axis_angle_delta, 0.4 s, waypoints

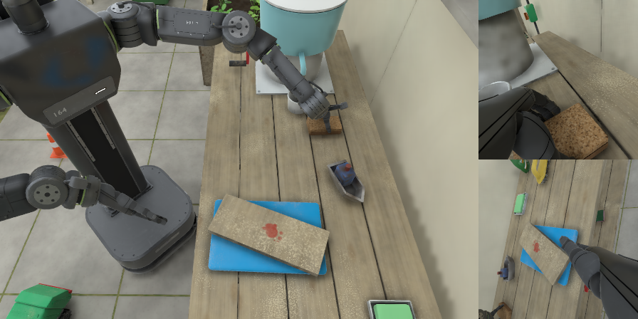R 474 -16 221, 8 99 -12, 63 -14 -76, 24, tips 47 87 63, 22 121 81, 4 126 90, -15 122 82, -34 105 70. L 551 594 28, 34 23 -91, 68 -73 8, 63, tips 14 -1 104, 17 -81 106, 4 -73 106, -11 -72 102, -23 -73 92. Camera 869 -124 805, -43 41 -80, 70 71 -2

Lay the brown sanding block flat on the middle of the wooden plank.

right position: 0.0 0.1 0.0; rotation: 0.84 0.36 -0.41 0.1; gripper: 2.4; thumb: 0.1 0.0 0.0; index: 0.0 0.0 0.1; middle: 0.0 0.3 -0.4; ring: 0.0 -0.1 0.1; little: -0.1 0.0 0.0
left position: 0.5 -1.0 4.7; rotation: -0.06 0.07 -1.00 1.0; gripper: 4.3; thumb: 0.0 -2.5 -0.2; index: 0.0 1.5 -0.1; middle: 0.0 0.6 -0.1; ring: 0.0 0.1 0.0; little: 0.0 0.1 0.0
